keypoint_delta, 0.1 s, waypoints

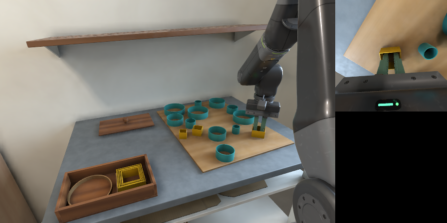R 341 406 650, 0 100 0, -91 0 41, 13. Base. Camera 437, -2 42 91, 100 5 0

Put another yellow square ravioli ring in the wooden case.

R500500500516500494485500506 B500500500
